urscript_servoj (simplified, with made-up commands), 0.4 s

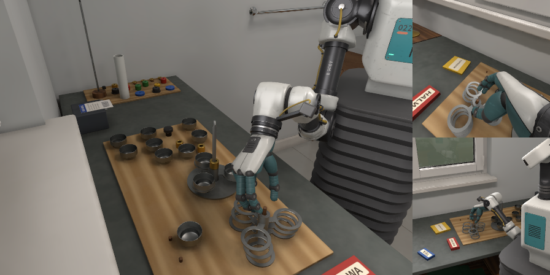R joints 25 -3 109 3 -87 29, 563 -175 888, 14 39 -91, 94 -34 0, 40, tips 15 19 124, 24 74 125, 7 75 125, -10 41 66, -21 39 60. Torso joints 304. Base. Camera 1007 -39 1320, -72 -46 -52, -53 85 0
servoj([0.4402, -0.0595, 1.8943, 0.0558, -1.5155, 0.5085])
rq_move(149)
set_thumb([0.015, 0.019, 0.124])
set_index([0.024, 0.074, 0.125])
set_middle([0.007, 0.075, 0.125])
set_ring([-0.010, 0.041, 0.066])
set_little([-0.021, 0.039, 0.060])
set_torso([0.304])
set_base([0.000, 0.000, 0.0000])

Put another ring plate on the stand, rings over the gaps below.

servoj([0.3968, -0.0583, 1.8488, 0.0594, -1.4272, 0.4999])
rq_move(148)
set_ring([-0.010, 0.040, 0.066])
set_little([-0.021, 0.039, 0.059])
set_base([0.000, 0.000, 0.0002])
